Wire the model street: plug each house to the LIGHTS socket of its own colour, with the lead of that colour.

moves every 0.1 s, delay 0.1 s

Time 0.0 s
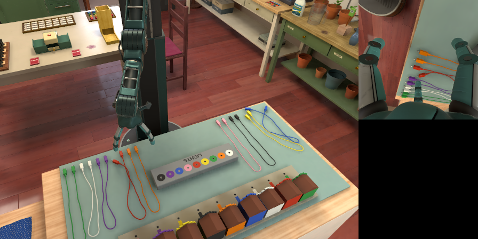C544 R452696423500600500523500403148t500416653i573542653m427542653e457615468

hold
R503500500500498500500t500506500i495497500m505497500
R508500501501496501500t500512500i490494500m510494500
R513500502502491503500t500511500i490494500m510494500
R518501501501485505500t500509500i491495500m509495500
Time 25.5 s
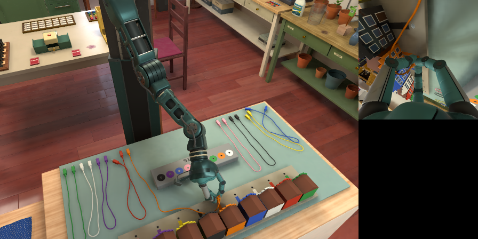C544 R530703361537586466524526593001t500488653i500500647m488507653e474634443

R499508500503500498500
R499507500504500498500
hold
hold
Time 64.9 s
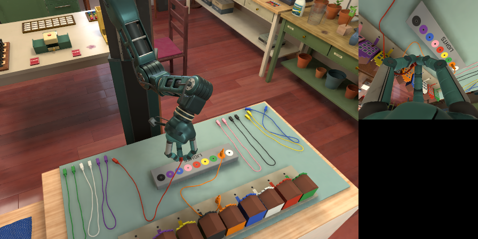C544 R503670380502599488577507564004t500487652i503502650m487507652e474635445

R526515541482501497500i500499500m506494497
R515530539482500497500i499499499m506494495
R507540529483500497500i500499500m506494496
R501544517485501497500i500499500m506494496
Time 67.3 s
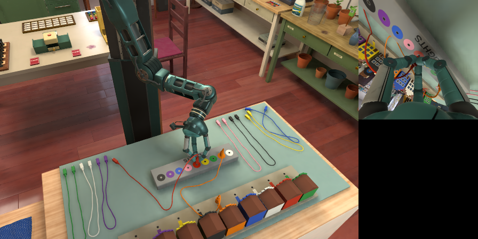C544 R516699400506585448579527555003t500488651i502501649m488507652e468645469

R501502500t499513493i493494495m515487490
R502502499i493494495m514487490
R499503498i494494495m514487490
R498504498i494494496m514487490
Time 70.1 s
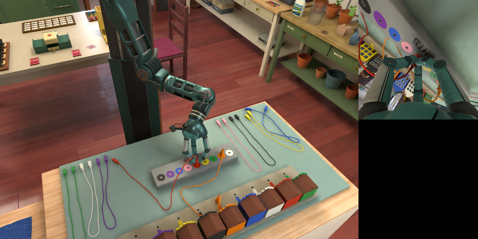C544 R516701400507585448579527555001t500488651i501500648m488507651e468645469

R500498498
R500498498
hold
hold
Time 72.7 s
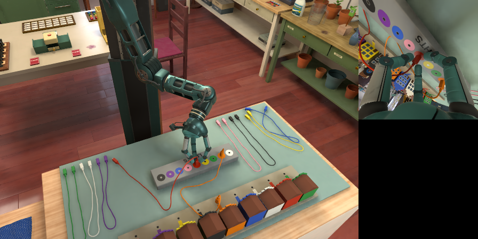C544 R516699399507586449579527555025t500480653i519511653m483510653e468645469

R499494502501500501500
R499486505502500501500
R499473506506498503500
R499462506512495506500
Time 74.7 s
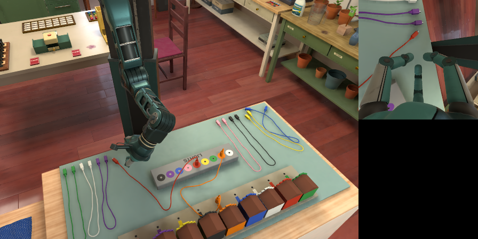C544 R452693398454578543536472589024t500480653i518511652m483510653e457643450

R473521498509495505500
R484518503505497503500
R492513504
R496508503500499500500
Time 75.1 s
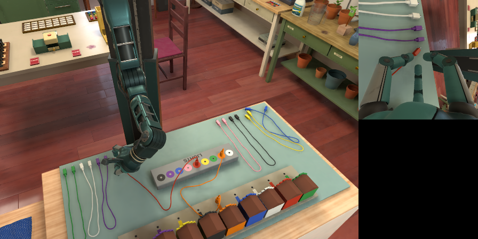C544 R442701398446568550533463587024t500480653i518511652m483510653e455641445

R498504502
hold
hold
R496501504502499503500
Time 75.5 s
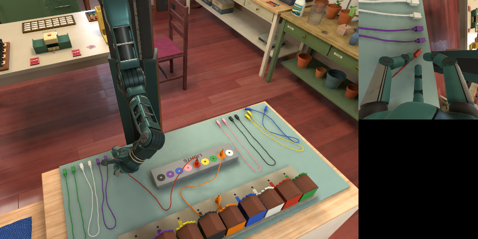C544 R441702399446568549533463587024t500480653i518511652m483510653e455641446

R492503508504498505500
R490507510506498507500
R491510509506498507500
R494510505505498506500
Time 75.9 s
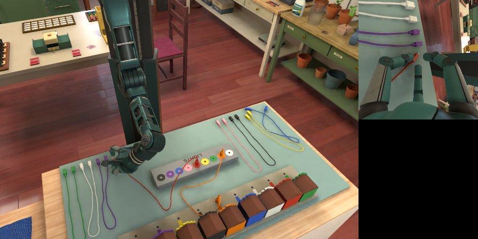C544 R437704402440561552534461586024t500480653i518511652m483510653e455641446

R497508502
R499506501501500501500
R499504501
R500502501500500500500
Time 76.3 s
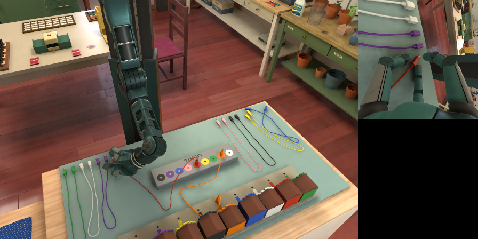C544 R436707403436556553534459584024t500480652i518511652m483510653e457639443

R500502501
hold
Rm499500500
Rt500502500i498499500m502499500
Rt500504500i496497500m504498500
Rt500504500
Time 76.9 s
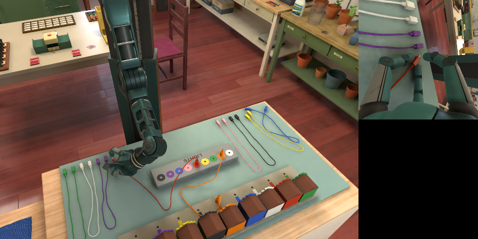C544 R436707403436556553534459585023t500480652i518510652m483510652e457639442

Rt500504500i496497500m504497500
Rt500504500i495497500m504497500
Rt500502500m501500500
Rt500499500i495497500
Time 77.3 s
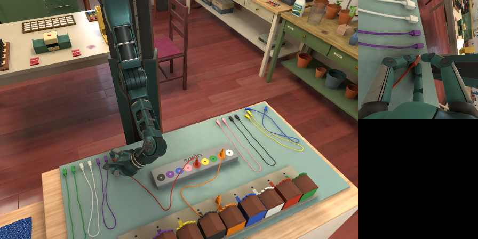C544 R436708403436556553534459585013t500485653i513508653m487508653e457639442

Ri495497500
Ri495497500
Ri495497500
Rt500503499i497498498m504498498
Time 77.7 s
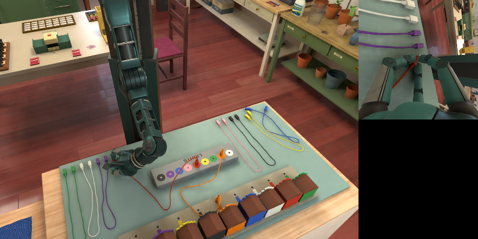C544 R436708403436556553534459585009t500485652i508504653m487508653e457639442

Rt500506498i494497495m508495496
Rt500509496i491495493m512493494
Rt500506497i496498497m508495496
R500499500i498499499
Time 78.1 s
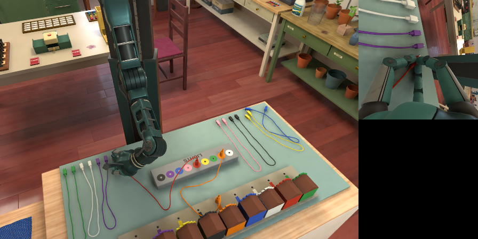C544 R436708403436556553534459585004t500486652i503502650m488507652e457639442

R501495499
R502489498500499499500
R505479495499499497500
R510471492498499495500
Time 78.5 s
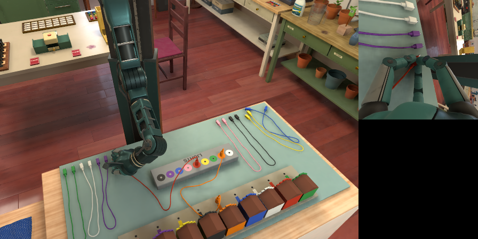C544 R436706403436556553534459585004t500486652i503502650m488507652e456640444

R518467485497498493500
R526466478496498492500
R532466473495498491500
R534469472495497491500
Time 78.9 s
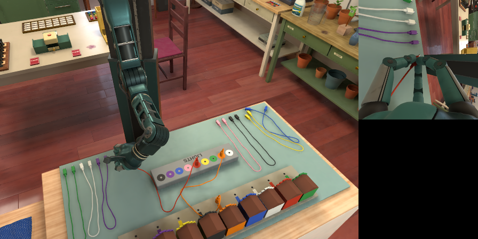C544 R443693397441565548527460587004t500486652i503502650m488507652e457640444

R534471472496497491500
R535473472496498491500
R537475473496498490500
R540478475495497490500i499499499m507495496
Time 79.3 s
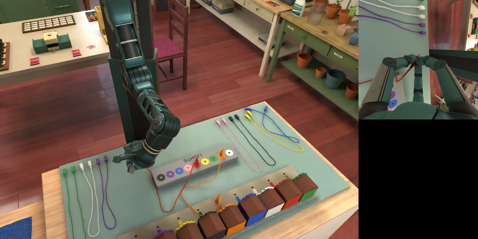C544 R458681385449575542519463591004t500486652i503502650m488507652e463634436

R543481477495497490500
R546485480495498491500
R548490485495498491500
R550494489495497490500
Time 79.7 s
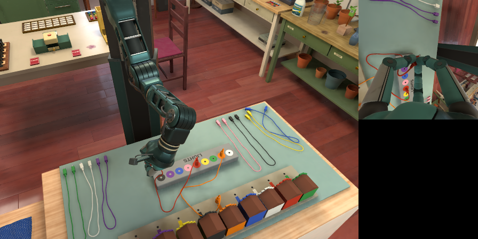C544 R477673375458584534510467594004t500486652i503502650m488507652e471625429

R551497494495497490500
R552498498496498490500t500506497m508494495
R552499503496498490500i499499500m507494496
R551498506495498490500m508494495
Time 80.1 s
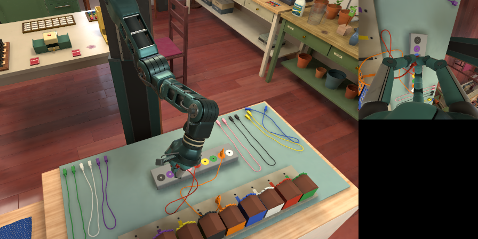C544 R499671372469591528502472596004t500486652i503502650m488507652e479618427

R550498511495497491500i499499500m507494496
R549498513495497491500m507494496
R545499514496498492500m507494496
R538499512497499493500i500499499m507494496
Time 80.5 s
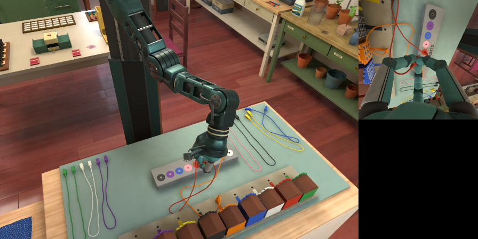C544 R521671376481596520495479598004t500486652i503502650m488507652e487615431

R528499508498499496500i500499499m507494496
R517500505m507494496
R508500502500500499500m507494496
Rm507494496
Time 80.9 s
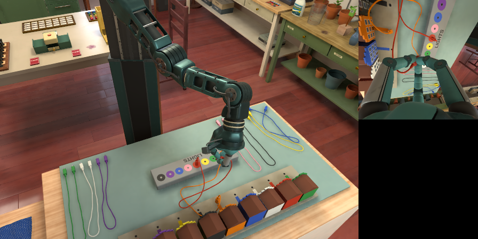C544 R533670380486598517493482598004t500486652i503502650m488507652e492612433

Ri500499500m507494496
R499500500i500499500m507494496
Ri500499500m507494496
Ri500499500m507494496
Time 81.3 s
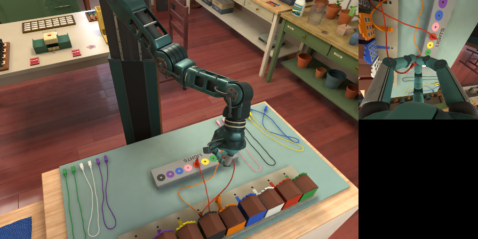C544 R534670380487598517493482598004t500486652i503502650m488507652e492612433

Ri500499500m507494496
R500499500i500499500m507494496e500504500
Ri500499500m507494496e501508499
Ri500499500m507494496e501511499
Ri500499500m507494496e501512499
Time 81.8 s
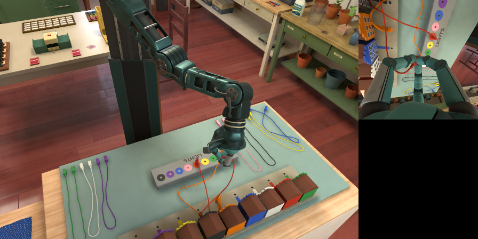C544 R534670380487598517493482598004t500486652i503502650m488507652e492614433

Ri500499500m507494496e501513499
Ri500499500m507494496e502514498
Ri500499500m507494496e502515498
Ri500499500m507494496e502515498
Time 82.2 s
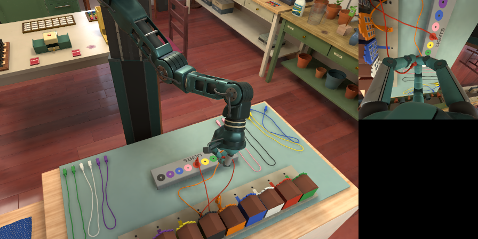C544 R534670380487598517493482598004t500486652i503502650m488507652e493619433

Ri500499500m507494496e502514498
Ri500499500m507494496e503513497
Ri500499499m507494495e503513497
Ri500499499m507494495e503513497
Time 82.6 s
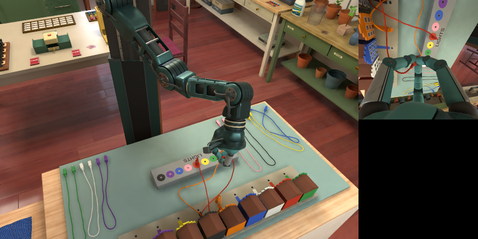C544 R534670380487598517493482598004t500486652i503502650m488507652e493626432

Ri500499500m507494496e503513497
Ri500499500m507494496e503513497
Ri500499500m507494496e503512497
Ri500499500m507494496e503511497
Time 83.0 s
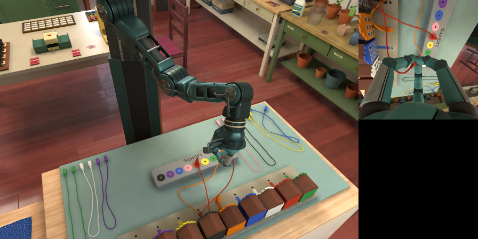C544 R534670380487598517493482598004t500486652i503502650m488507652e495631431

Ri500499500m507494496e503510497
R500500500i500499500m507494496e503508497
Ri500499500m507493496e502505498
R499501500i500499500m507493496
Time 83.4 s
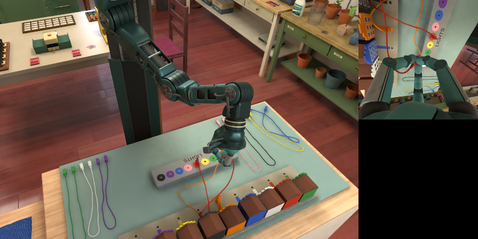C544 R534670380487598517493482598004t500486652i503502650m488507652e496636430

Ri500499500m507493496
Ri500499500m507493496
Ri500499500m507493496
Rm507493495
Rm507493495
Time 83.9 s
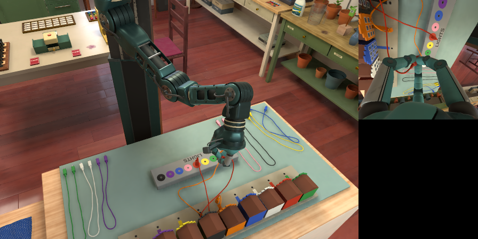C544 R534670380487598517493482598004t500486652i503502650m488507652e496636430

R501500500m507493495
R507500502499499499500i500499500m507494496
R516499505499499498500i500499500m507494496
R527499509497498494500i500499500m507494496
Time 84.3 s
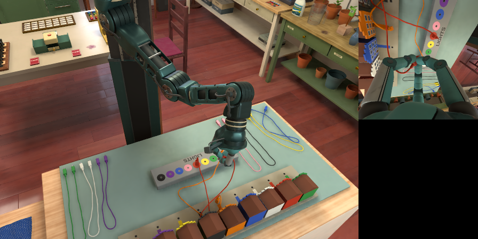C544 R536670381488598516492482598004t500486652i503502650m488507652e496636430

R536498513494497489500i500499500m507493496
R542499516493496485500i500499500m507493496
R546499515492496483500i500499500m507493496
R549501511492496483500i500499500m507493496
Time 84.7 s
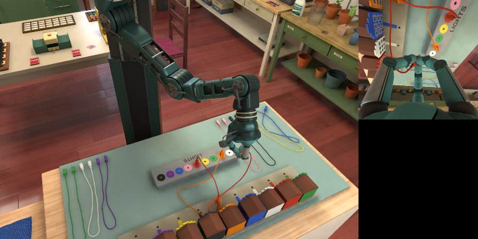C544 R552670386504600509485492599004t500486652i503502650m488507652e500638435

R550502505492495483500i500499499m507493495
R548506496492495483500t500507497i499498499m508493495
R545512486492496483500t500508496i498498498m509492494
R533527485492496483500t500509496i497497498m510491494
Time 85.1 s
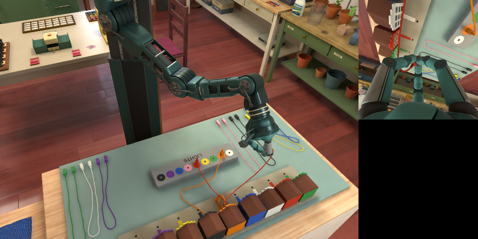C544 R573672387527596498478508597004t500486652i503502650m488507652e502640440

R518542489492496484500m510491494
R505550494492496485500i498497499m510491494
R499546497493496486500i498498499m510491494
R496538499495498490500i498498499m510491494
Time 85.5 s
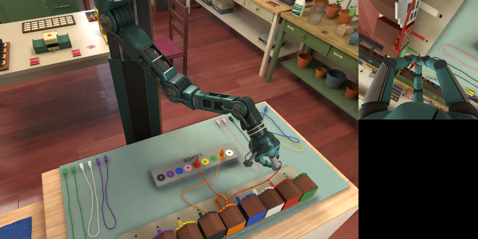C544 R581688383548587491476523594003t500486652i503502650m488507652e497648442

R497527499497499494500t500506497i501499500m507493495
R499517499i501499500m507493495
R499511499i501499500m507493495
R500504499i500499500m507493496
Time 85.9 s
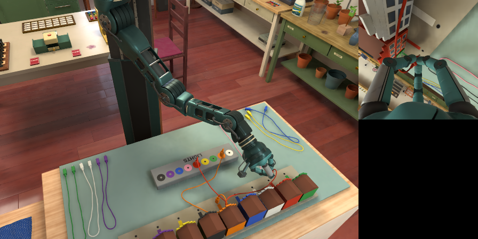C544 R580698382555583489476528593004t500486652i503502650m488507652e492656445

Ri500499500m507493496
Ri500499500m507493496
Ri500499500m507493496
R500500500t500507497i500499500m508493495
R500502500501499501500t500510495i496496497m511490492
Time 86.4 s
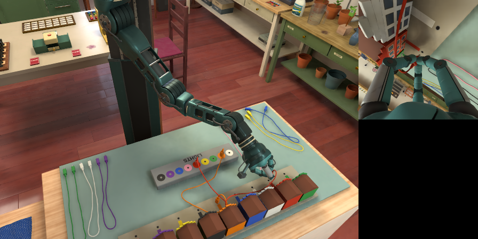C544 R580699382555583489476528593004t500486652i503502650m488507652e492656445

R499504500502499503500i496496497m512490492
R498504500502499504500i496496497m512490492
R498505500502499504500i497497498m511490493
R499504500i497497498m511490493
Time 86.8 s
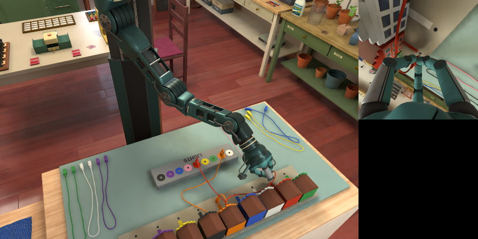C544 R580700382551585492474525593003t500486652i503501650m488507652e493654444

R500505500501500501500i497497498m511490493
R500504502i497497498m511490493
R500503503i497497498m511490493
R500503500i497497498m511490493
